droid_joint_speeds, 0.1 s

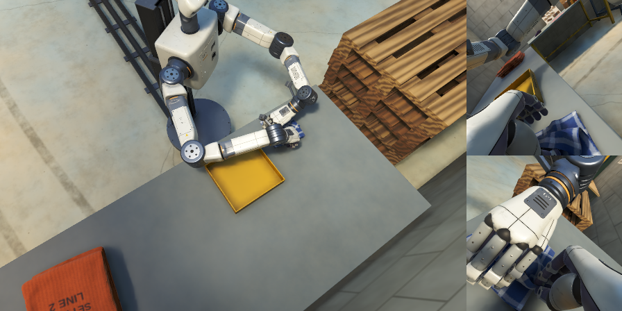R joints 79 49 -72 90 95 -65 -21, 601 -187 849, 0 -1 -100, 51 86 -1, 0, tips 15 40 124, 23 51 126, 4 44 124, -12 47 122, -28 49 109. L joints 79 4 -76 58 123 -80 -75, 514 -129 831, -15 -21 -97, 56 78 -26, 57, tips 15 -11 124, 21 -83 126, 4 -82 125, -13 -83 121, -28 -85 109. Torso joints 531. Base. Camera 613 -823 2006, -15 37 -91, 91 42 2

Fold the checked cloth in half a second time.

[0.00, 0.00, 0.00, 0.00, 0.00, 0.00, 0.00, 1.00, 0.000, 0.000, 0.000, 0.000, 0.000, 0.000, 0.000, 0.000, 0.000, 0.000, 0.000, 0.000, 0.000, 0.000, 0.000, -0.02, 0.05, 0.00, 0.14, -0.02, 0.05, 0.07, 0.41, 0.000, 0.000, 0.000, 0.000, 0.000, 0.000, 0.000, 0.000, 0.000, 0.000, 0.000, 0.000, 0.000, 0.000, 0.000, 0.000, 0.000, 0.000, 0.00]
